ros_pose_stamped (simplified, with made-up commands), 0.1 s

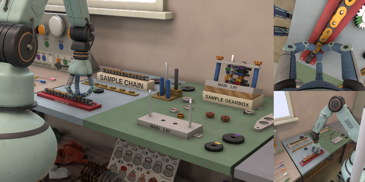R 350 158 31, -11 2 -99, 99 -1 -11, 16, tips 0 -19 133, 12 7 132, -13 7 132. Base. Camera -635 -969 480, 73 62 -28, 64 -77 -1
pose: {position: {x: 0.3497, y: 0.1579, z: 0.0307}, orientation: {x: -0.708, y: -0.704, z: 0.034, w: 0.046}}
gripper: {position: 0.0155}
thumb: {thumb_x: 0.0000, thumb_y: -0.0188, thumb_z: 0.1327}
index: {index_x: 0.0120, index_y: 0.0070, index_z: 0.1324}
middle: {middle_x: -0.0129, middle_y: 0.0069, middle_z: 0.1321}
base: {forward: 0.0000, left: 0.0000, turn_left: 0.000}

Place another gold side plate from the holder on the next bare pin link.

pose: {position: {x: 0.3497, y: 0.1580, z: 0.0297}, orientation: {x: -0.709, y: -0.703, z: 0.035, w: 0.045}}
gripper: {position: 0.0009}
thumb: {thumb_x: 0.0000, thumb_y: -0.0102, thumb_z: 0.1274}
index: {index_x: 0.0080, index_y: 0.0008, index_z: 0.1293}
middle: {middle_x: -0.0080, middle_y: 0.0014, middle_z: 0.1280}
